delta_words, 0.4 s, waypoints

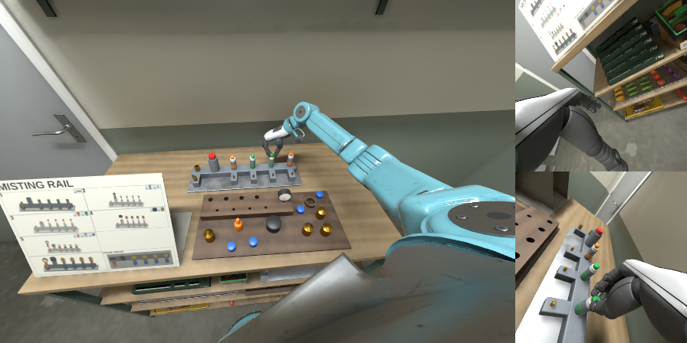R 62 473 572, -1 100 -1, -94 -1 35, 7, tips 15 35 125, 24 55 126, 6 57 125. L -399 685 -188, 0 100 0, 50 0 -87, 96, tips 15 12 123, 21 -106 124, 4 -106 125. Base. Head -30 46. Camera 1439, 0 71 70, 100 0 0

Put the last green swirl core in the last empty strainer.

R up 1 tipaway 0 open 8t500496500i500505500m500504501 L right 0
